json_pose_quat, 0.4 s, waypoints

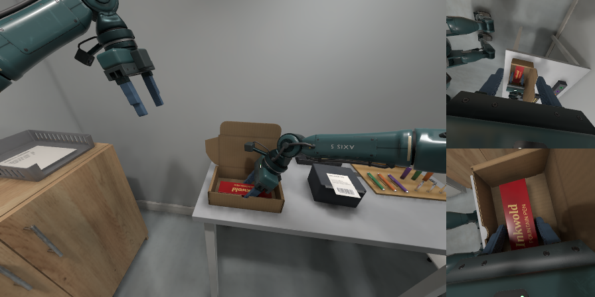R 506 -7 23, 0 50 -86, 100 -2 -1, 64. L 490 250 297, 0 -28 -96, 100 -1 0, 69. Base. Camera 118 13 417, 84 12 -52, 15 -99 0
{"right": {"position": [0.506, -0.007, 0.023], "rotation": [0.186, -0.689, -0.676, -0.182], "gripper": 0.064}, "left": {"position": [0.490, 0.250, 0.297], "rotation": [0.099, 0.703, 0.697, -0.101], "gripper": 0.069}, "base": [0.000, 0.000, 0.000]}

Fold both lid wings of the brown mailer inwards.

{"right": {"position": [0.510, -0.037, 0.093], "rotation": [0.181, -0.692, -0.676, -0.177], "gripper": 0.056}, "left": {"rotation": [0.099, 0.701, 0.699, -0.101]}}
